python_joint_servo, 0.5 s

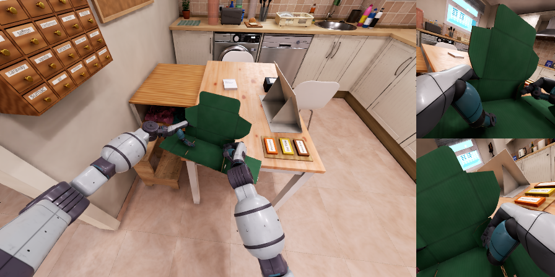R joints 24 6 -19 109 -22 -45 94, 724 -53 784, 63 55 -55, 68 -73 6, 0, tips 30 55 100, 26 60 154, 9 54 93. L joints 60 34 -43 68 120 -48 -31, 789 115 771, -20 -78 -60, -88 41 -25, 73, tips 23 -11 153, 30 -104 155, 6 -104 154. Torso joints 466. Base. Head 4 48. Camera 200 5 1424, 67 5 -74, 7 -100 0
right.servo_j([0.417, 0.103, -0.334, 1.903, -0.378, -0.792, 1.642])
right.gripper.move(0.000)
right.move_thumb(0.030, 0.055, 0.100)
right.move_index(0.026, 0.060, 0.154)
right.move_middle(0.009, 0.054, 0.093)
left.servo_j([1.047, 0.592, -0.758, 1.181, 2.093, -0.836, -0.537])
left.gripper.move(0.073)
left.move_thumb(0.023, -0.011, 0.153)
left.move_index(0.030, -0.104, 0.155)
left.move_middle(0.006, -0.104, 0.154)
torso.move(0.466)
base.move(0.000, 0.000, 0.000)
head.move(0.071, 0.837)

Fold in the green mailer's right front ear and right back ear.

right.servo_j([0.411, 0.155, -0.363, 1.923, -0.360, -0.793, 1.673])
right.move_thumb(0.030, 0.056, 0.099)
right.move_index(0.026, 0.059, 0.154)
right.move_middle(0.008, 0.054, 0.093)
left.servo_j([1.035, 0.578, -0.743, 1.161, 2.100, -0.839, -0.589])
left.gripper.move(0.074)
left.move_thumb(0.006, -0.009, 0.152)
left.move_middle(0.005, -0.104, 0.154)
head.move(0.073, 0.836)
